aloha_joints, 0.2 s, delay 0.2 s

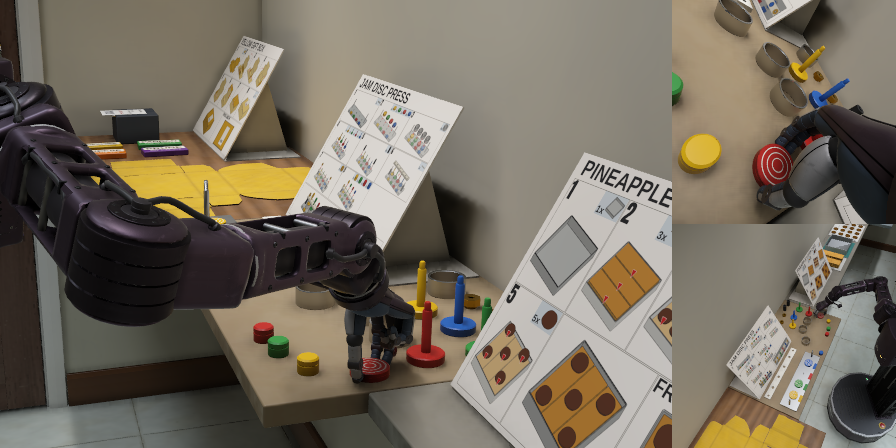R joints 113 113 -124 116 79 -46 -5, 337 -429 14, 1 0 -100, 98 17 1, 43, tips 13 9 105, 20 64 106, 6 65 106, -9 34 56, -18 33 50. Torso joints 574. Base. Camera -443 -1050 463, 73 63 -27, 66 -75 1
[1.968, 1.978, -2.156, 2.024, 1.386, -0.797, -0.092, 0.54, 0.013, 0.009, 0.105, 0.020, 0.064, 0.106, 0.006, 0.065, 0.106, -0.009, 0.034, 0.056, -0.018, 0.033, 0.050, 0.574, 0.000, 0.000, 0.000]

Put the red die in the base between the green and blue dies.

[1.968, 1.978, -2.156, 2.024, 1.386, -0.797, -0.092, 0.32, 0.015, 0.034, 0.100, 0.019, 0.054, 0.103, 0.005, 0.054, 0.102, -0.009, 0.034, 0.052, -0.017, 0.033, 0.048, 0.574, 0.000, 0.000, 0.000]
